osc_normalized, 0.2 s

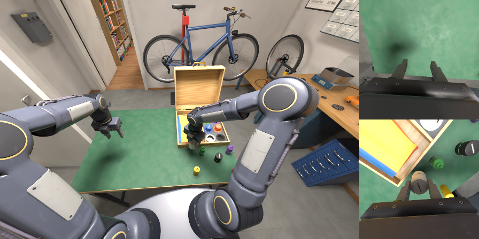R 396 -168 983, 0 0 -100, -80 -60 0, 41. L 467 240 1073, 0 1 -100, -15 -99 -1, 58. Base. Head -12 48. Camera 49 -16 1597, 65 -14 -74, -21 -98 0

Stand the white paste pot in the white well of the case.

[0.138, -0.152, 0.016, 0.000, 0.000, 0.000, 0.29, 0.003, 0.000, -0.001, 0.000, 0.000, 0.000, -0.05, 0.000, 0.000, 0.000, 0.000, 0.000]
